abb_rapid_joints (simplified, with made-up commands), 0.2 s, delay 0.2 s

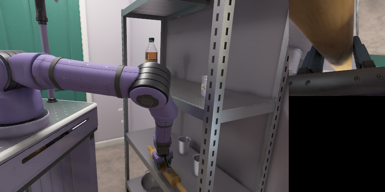R joints 1 90 41 96 76 -20 158, 701 297 629, 0 37 -93, -80 -56 -22, 55. Camera 795 -520 1206, -23 94 -24, 97 24 1
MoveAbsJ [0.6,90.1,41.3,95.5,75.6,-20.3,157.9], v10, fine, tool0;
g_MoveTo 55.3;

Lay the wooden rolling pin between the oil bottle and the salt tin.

MoveAbsJ [4.5,81.9,43.3,109.7,71.3,-22.3,160.5], v300, fine, tool0;
g_MoveTo 45.5;
